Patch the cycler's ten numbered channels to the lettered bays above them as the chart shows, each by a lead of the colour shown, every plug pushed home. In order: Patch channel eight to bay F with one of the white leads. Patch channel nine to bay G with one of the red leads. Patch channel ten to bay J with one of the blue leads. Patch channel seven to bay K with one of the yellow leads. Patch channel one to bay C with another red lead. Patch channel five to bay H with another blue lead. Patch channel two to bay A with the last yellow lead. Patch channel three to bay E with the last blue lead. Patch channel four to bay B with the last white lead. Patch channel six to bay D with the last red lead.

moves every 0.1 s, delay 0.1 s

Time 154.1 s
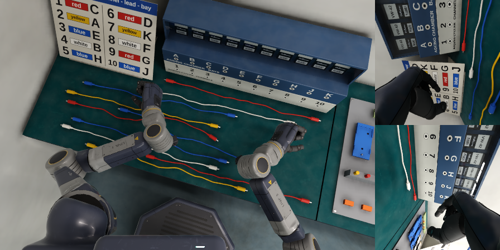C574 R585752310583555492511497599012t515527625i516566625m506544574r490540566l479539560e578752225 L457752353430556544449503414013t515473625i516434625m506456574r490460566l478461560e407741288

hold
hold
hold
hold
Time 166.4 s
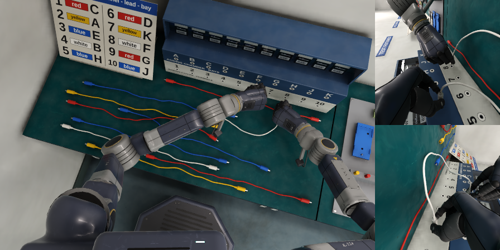C574 R583775345523556580405496530002t514535624i516558626m506545564r490543557l478542552e612705234 L555755354527556579405504530002t514465624i516442626m506455564r490457557l478459552e446744300

Re497515493
Re497514492
Re496515494
Re495517494
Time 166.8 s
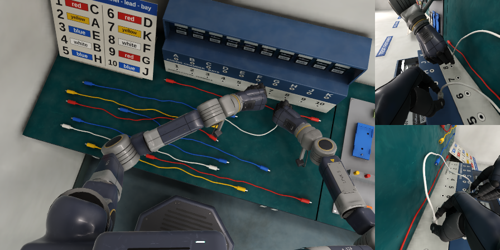C574 R583775345523556579405496530002t514535624i516558626m506545564r490543557l478542552e611711230 L555755354527556578405504530002t514465624i516442626m506455564r490457557l478459552e446744300

Re494517493
Re493518494
Re491520494
Re490522493
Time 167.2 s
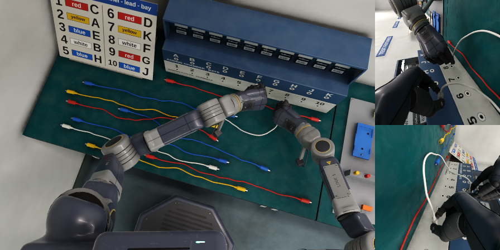C574 R583775345523556580405496530002t514535624i516558626m506545564r490543557l478542552e608719227 L555755354527556579405504530002t514465624i516442626m506455564r490457557l478459552e446744300

Re488524494
Re485525495
Re482526495
Re479528497
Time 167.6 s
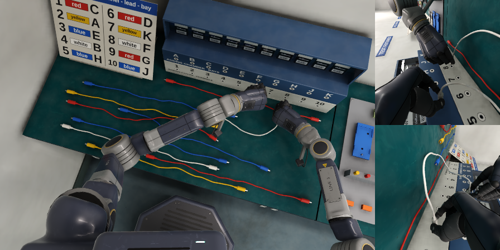C574 R583775345523556580405496530002t514535624i516558626m506545564r490543557l478542552e603729223 L555755354527556579405504530002t514465624i516442626m506455564r490457557l478459552e446744300

R499499500e477528498
R499499500e481521500
R499499499e490510501
hold
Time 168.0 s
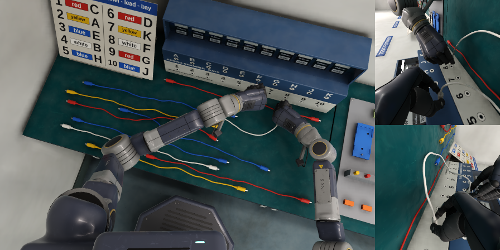C574 R583775345523556579405496530002t514535624i516558626m506545564r490543557l478542552e594740222 L555755354527556578405504530002t514465624i516442626m506455564r490457557l478459552e446744300

hold
hold
L500501501t501492497i502509497
L500501504t501490497i502510497r500500499
L500500504m500500499l500500499
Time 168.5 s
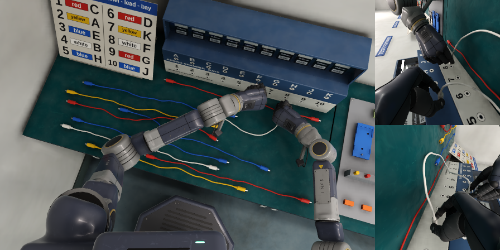C574 R583775345523556580405496530002t514535624i516558626m506545564r490543557l478542552e593741222 L556755354527556578405503530002t514465624i516442626m506455564r490457557l478459552e446744300

L500499503
L500499503
L500499502499500500500
L500499502
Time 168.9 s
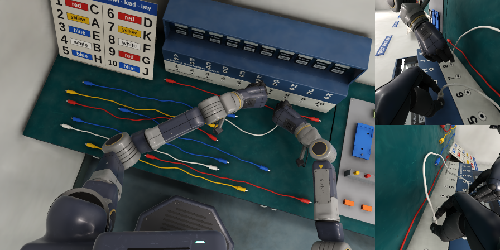C574 R583775345523556580405496530002t514535624i516558626m506545564r490543557l478542552e593740222 L556755356527556578405504530001t514465624i517442626m507455563r490457556l478459551e447743301

L499499502499500500500
L499498503t502489497i501511496
L499498503499499500500t502487496i502514495
Lt502485495i502516494
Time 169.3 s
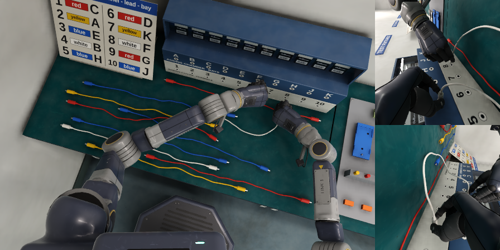C574 R583775345523556580405496530002t514535624i516558626m506545564r490543557l478542552e593740222 L556755357527557577405504530001t514465624i516443626m507455563r490457556l478459551e447742302

L499500502500500500500t502482494i502517493
Lt503480493i503519492
Lt503478492i504521491
hold
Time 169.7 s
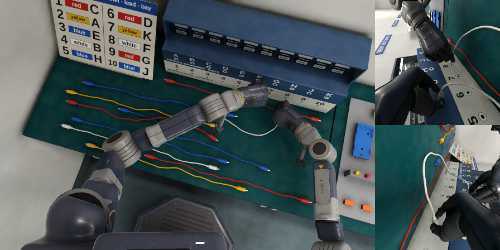C574 R583775345523556580405496530002t514535624i516558626m506545564r490543557l478542552e593740222 L557755357526558577405504530001t515465624i518443626m507455563r490457556l478459551e448742302

hold
hold
hold
L498499502t504471486i505529485
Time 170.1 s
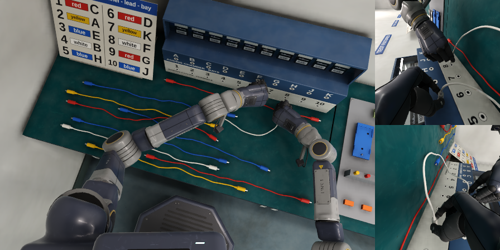C574 R583775345523556580405496530002t514535624i516558626m506545564r490543557l478542552e593740222 L557755357526558577405504530000t514464624i516443625m507455563r490457556l478459551e447742302

L499499503t504469485i506530484
L499499504t505468484i506531483
L499499505t505469485i506532483
L499498507
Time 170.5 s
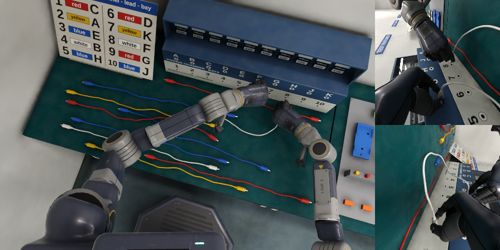C574 R583775345523556580405496530002t514535624i516558626m506545564r490543557l478542552e593740222 L557755357527558577405504530000t515463623i516443625m507455563r490457556l478459551e448741303

L499498508
L498499509
L498499509
L498499510
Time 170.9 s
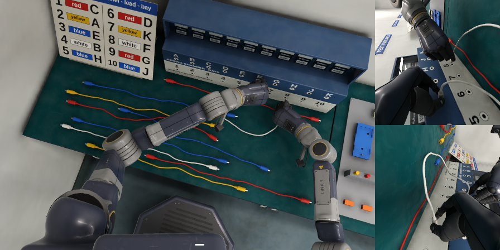C574 R583774345523556580405496530002t514535624i516558626m506545564r490543557l478542552e593740222 L557755358527558577405504530000t516464624i516443625m507455563r490457556l478459551e448741303

hold
L497500507
L497500502
Lt502469485r500500499
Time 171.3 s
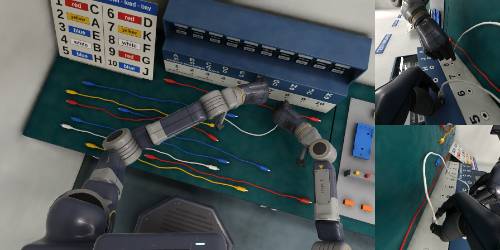C574 R583775345523556580405496530002t514535624i516558626m506545564r490543557l478542552e593740222 L557755359527558577405504530000t516463624i516443626m507455563r490457556l478459551e448740304

hold
hold
R499501502t501510497i502490497 L498499501t501484494i503518493
R499503504r500500499 Lt501500500i500501500r500500501
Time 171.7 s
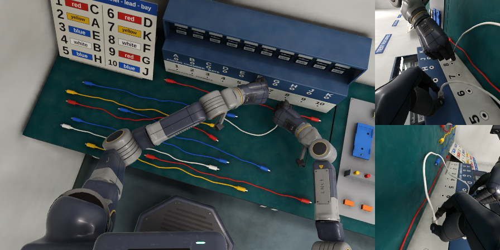C574 R583775345523556580405496530002t514535624i516558626m506545564r490543557l478542552e593740222 L557755358527558577405504530000t515463623i516443626m507455563r490457556l478459551e448741303

R499502504t501511497i502489497m500500499l500500499 L499500500t501502500i500499500
R500500503 Lt501502500i500497500
R501498503499500500500 L499499499t500503500i499497500
R500498503498499501500 Lt500507500i499493499m500500502r500501502l500501501
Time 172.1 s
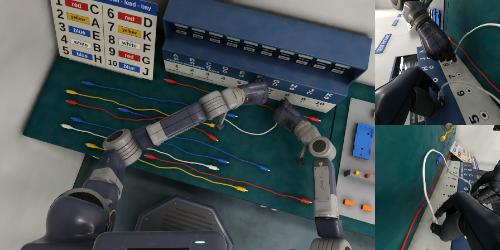C574 R584776347523556579405496530001t514536624i516558626m506545563r490543556l478542551e593740224 L557755359526558577405504530004t516466624i516440626m507455563r490457557l478459551e448741303

R500497503497499501500t501511496i501488495 L499498498m500499504r500502504l501503503
R501497503t502514495i502485494 L499498498m500500505r500501504l501502505
R501498503498500500500t501516494i502483493 L498499498m500501508
R501498503498499500500t502518494i503482493 L498499498r500500502
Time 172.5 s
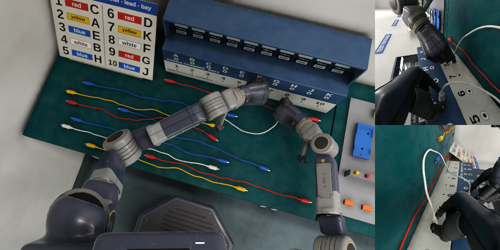C574 R584775348521559577404496529001t515536624i516558626m506545563r490543556l478542551e595738226 L557754358526558577405504530014t515473624i515433625m507455567r490459560l479461555e448741303

Rt502520492i504480491 Li500501500m500501504r500500502l500499503
Rt502522491i504477490 Lm500500502r500500502l500500504
Lm500500502r500500502l500500503
Lr500500502
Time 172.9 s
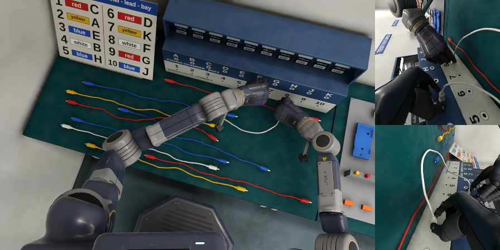C574 R584775348521561577404496529000t515536624i519557626m506545563r490543556l478542551e596737227 L557754358526558577405504530013t515473624i515433625m507456573r490459563l478461559e448741303

Lr500500502
hold
Lr500501501
L498499500r500501501
hold
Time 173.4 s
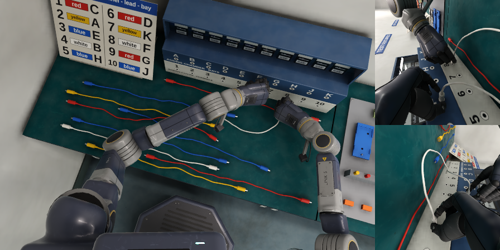C574 R584775348521561577404496529000t515537624i519558626m506545563r490543556l478542551e596737227 L557754358526558577405504530013t515473624i515434625m507456574r490459565l478461559e448741303

Rt503521492
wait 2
R499499502t505529487i503470485
R500499503t505531485i503468483
R501499504
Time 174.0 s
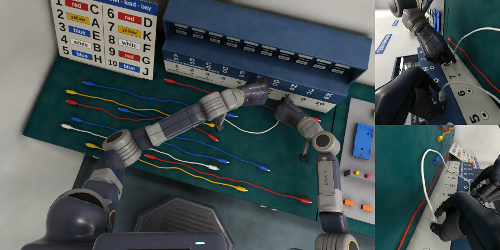C574 R584775348521561577404496529000t515537624i517558626m506545563r490543556l478542551e596737227 L557754358526558577405504530013t515473624i515434625m507456574r490460566l478461559e448741303

R502498505
R503498506
R504499506
R505499507
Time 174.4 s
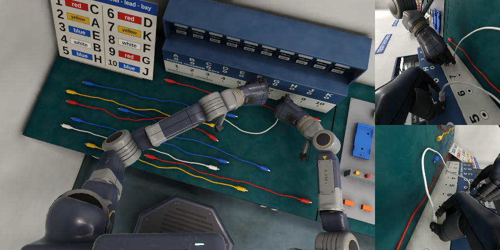C574 R584775349520561577404496528000t517537623i517558626m506545563r490543556l478542551e596737228 L556754358526558577405504530013t515473624i515434625m507456574r490460566l478461559e448741303

R505498508
R506498508
Ri506467482
R504500505
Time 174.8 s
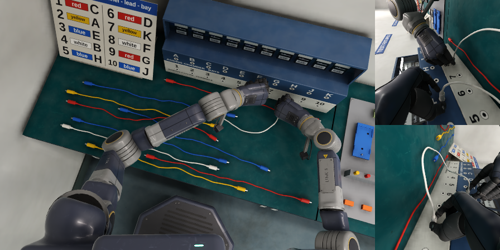C574 R585775350520561577404496528000t518537623i517558626m506545563r490543556l478542551e596736230 L556754358526558577405504530013t515473624i515434625m507456574r490460566l478461559e448741303

R502499501
R502499501
hold
hold
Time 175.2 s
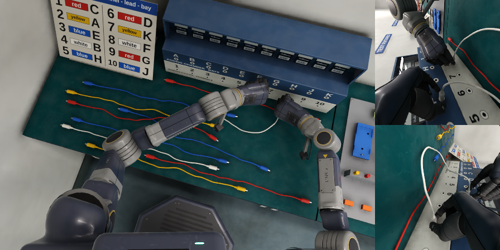C574 R585775350520561577404496528000t518537624i516557626m506545563r490543556l478542551e596736229 L556754358526558577405504530013t515473624i515434625m507456574r490460566l478461559e448741303

Re505494503
R502499502e513483504
Re518476505
Re517474506
Re515475508
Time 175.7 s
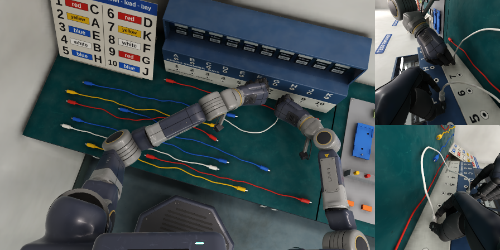C574 R585775350520561577404496528000t518537624i516557626m506545563r490543556l478542551e601730230 L556754358526558577405504530013t515473624i515434625m507456574r490460566l478461559e448741303

Re513475509
Re510477509
Re508478510
Re507479510
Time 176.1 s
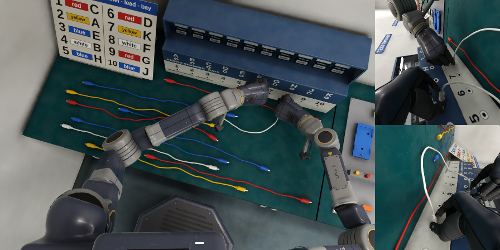C574 R585775350520561577404496528000t518537624i516557626m506545563r490543556l478542551e607720232 L556754358526558577405504530013t515473624i515434625m507456574r490460566l478461559e448741303

Re506480510
Re504482510
Re503483511
Re502483511
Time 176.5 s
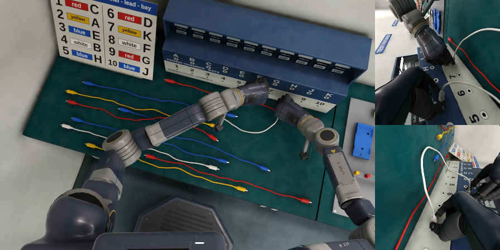C574 R585775350520561577404496528000t518537624i516557626m506545563r490543556l478542551e610711235 L556754358526558577405504530013t515473624i515434625m507456574r490460566l478461559e448741303

Re501484511
Rt502526489i505473487e500486512
R501499501t501510497i502489497
R499499500t500499500i500501500
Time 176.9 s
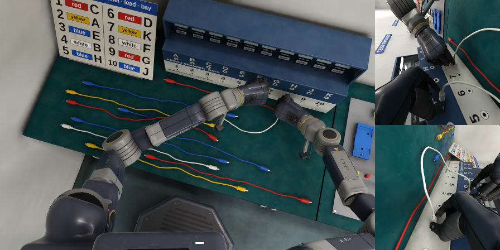C574 R585775350520561577404496528000t518537624i516558626m506545563r490543556l478542551e611704239 L556754358526558577405504530013t515473624i515434625m507456574r490460566l478461559e448741303

R499499499t500498500i500502500 L499499498
R499498498t500498499i499503499 L498498497
R497495494t500497500i499504500 L497496496
R496492491500501500500t499493500i499507500m500501503r500499504l500499501 L496494493500499500500
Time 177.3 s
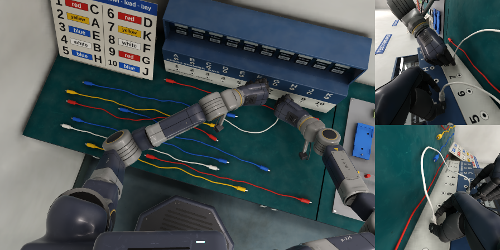C574 R585774350521561577404496529004t518534624i516560626m506545563r490543556l478542551e611703239 L556754357526558577405504530013t515473624i515434625m507456574r490460566l478461559e447741303

R495484487500502500500t498494501m500499507l501498505 L495491489500498500500
R495475485501503499500i500503500m500499504r500497505l500499504 L495488486501497500500
R494466486503505499500m500498506r500499505l500499503 L495487487501495500500
R495460488504508499500t499500500m500501504r500499505l501498503 L493488489501492500500
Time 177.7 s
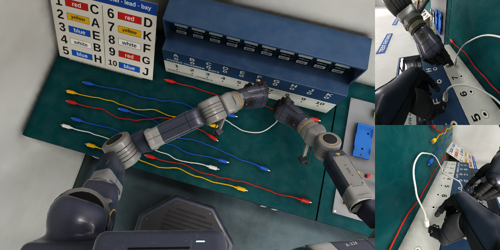C574 R583768345523560576405497531013t516528624i515567626m506544568r490541560l478540555e613698234 L555751354524557578404504527013t515473624i515434625m507456574r490460566l478461559e447743301

R498466487503513499500r500501503 L486492491501488500500
R501479486502516499500m500500502r500500502l501499503 L478496492501484500500e501511486
R504492485501518499500m500500502r500500501 L472500494501482500500
R505501486501518500500 L470503496501481500500
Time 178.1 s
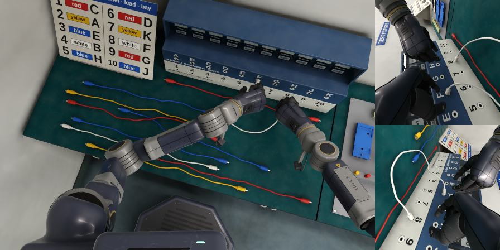C574 R583754339538556574412497548013t515527624i516566626m506545572r490541565l479538558e615692225 L548747350510556582401503510013t515473624i515434625m507456574r490460566l478461559e448747296

R506505487500518500500m500500501l500501501 L469505498500481500500
R507507489500518499500m500499501 L468506499500482500500
R507507491500518499500 L468507502500482500500
R508507493500518500500 L469508505500482500500
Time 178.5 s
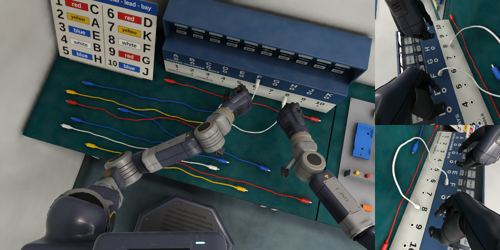C574 R587756333557556561429497570013t515527624i516566626m507544574r490540566l479539559e614701221 L534749349488556582402504483013t515473624i515434625m507456574r490460566l478461559e447752288

R508506496500518500500 L471508507500482501500
R509505498500519499500 L471508509500482501500
R510504499500519499500 L472508510500482500500
R511504500500518500500 L472508511500482500500
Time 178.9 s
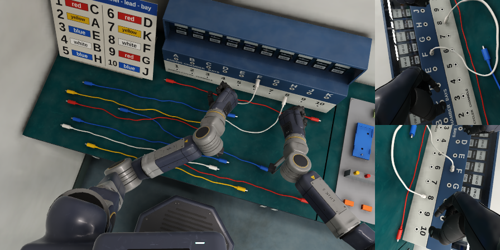C574 R592759330571556543451496587012t515527624i516566626m507543574r490540566l479539559e611712223 L521753353466556575410504457013t515473624i515434625m507456574r490460566l478461559e447755284

R511503502500518500500 L472509513500482500500
R511503503500518499500 L472509514500482500500
R512504504500518500500 L472510516500482500500
R513505505500518500500 L472511517500482500500
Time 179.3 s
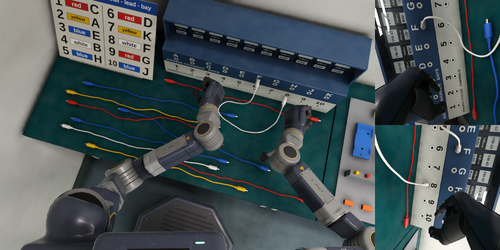C574 R597761330580556521476497597012t515527624i516566626m507543574r490540566l479539559e607720230 L508757358447557563425504434013t515473624i515434625m507456574r490460566l478461559e447754284

R514507506500518501500 L470513519500482499500e501495510
R515509507500518502500 L469516520499482499500
R516513508500516503500 L467519522498484497500
R516517509500514504500 L469521523498487496500
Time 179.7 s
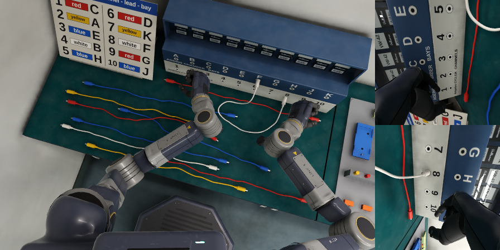C574 R604764332581558499504497600012t515527624i516566626m507543574r490540566l479539559e602725240 L495763367432558546446504416013t515473624i515434625m507456574r490460566l478461559e448753287

R515518508501510505500e492503513 L474521520498490495500
R511517507501506505500 L480519516498494495500
R507510504 L489511509
L496503502500500499500
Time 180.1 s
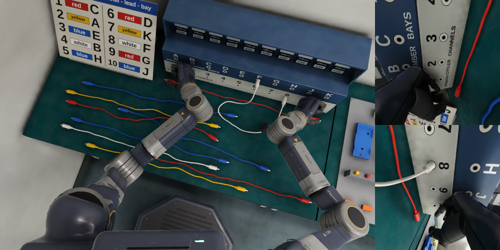C574 R611773335576564486521497598012t515527624i516566626m507543574r490540566l479539559e598727245 L484773376430564532461503408013t515473624i515434625m507456574r490460566l478461559e447752289

hold
Lt500500501
hold
hold
L500500499
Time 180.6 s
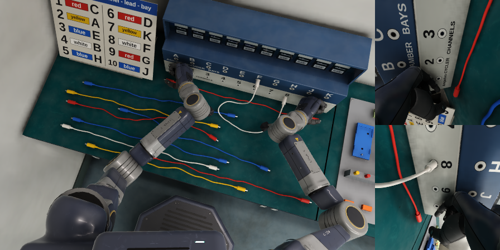C574 R612774335576564486521497598012t515527624i516566626m507543574r490540566l479539559e598727246 L483774376430564532461504408013t515473624i515434625m507456574r490460566l478461559e447752288

hold
L500499499
L500499499
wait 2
R499507499501501500500 L499507499
R499515499501502500500 L499515499
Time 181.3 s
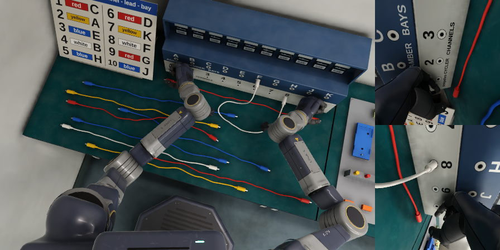C574 R612774335576564486521497598012t515527624i516566626m507543574r490540566l479539559e598727245 L483774376430564532461504408013t515473625i515434625m507456574r490460566l478461559e447752289

R499517499500502500500 L499518499
R500515500 L499516500
R500513499 L499513499
R499509499 L499510499
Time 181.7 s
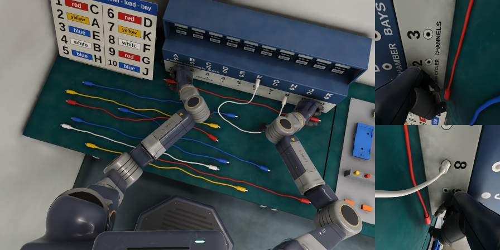C574 R612781335575564484523497597012t515527624i516566626m507543574r490540566l479539559e596730246 L483781376430564532461503408013t515473625i515434625m507456574r490460566l478461559e447753287

R499505498500502500500 L499506498500498500500
R498502496500504500500 L499501496500495500500
R498500495501505500500 L498499495500493500500
R498499495501505500500 L498500495500492500500
